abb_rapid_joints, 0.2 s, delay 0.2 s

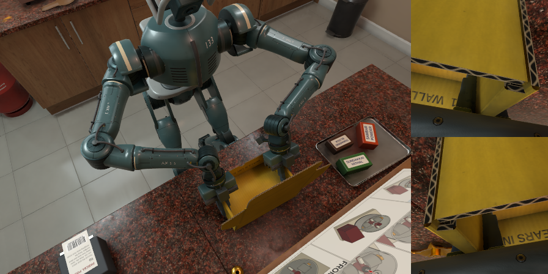R joints 87 33 -96 98 58 -71 71, 567 -116 43, 50 2 -86, -2 100 1, 9. L joints 87 33 -96 99 56 -72 74, 566 120 45, 52 1 -86, -2 100 0, 9. Torso joints 262. Base. Camera 773 -248 849, -51 21 -84, 44 90 -5
T_ROB_R: MoveAbsJ [87.2,33.0,-95.9,98.1,58.0,-70.8,71.1], vmax, fine, tool0;
T_ROB_R: g_MoveTo 9.1;
T_ROB_L: MoveAbsJ [87.3,33.2,-96.2,99.2,56.3,-72.3,74.2], vmax, fine, tool0;
T_ROB_L: g_MoveTo 9.1;
Set_torso [261.5];
Set_base [0.0,0.0,0.0];

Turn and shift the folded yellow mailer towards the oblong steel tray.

T_ROB_R: MoveAbsJ [87.2,32.9,-96.0,98.0,57.8,-71.2,71.5], vmax, fine, tool0;
T_ROB_R: g_MoveTo 4.7;
T_ROB_L: MoveAbsJ [87.3,33.5,-96.1,99.5,56.4,-72.0,74.1], vmax, fine, tool0;
T_ROB_L: g_MoveTo 4.6;
Set_base [4.7,21.6,-2.1];
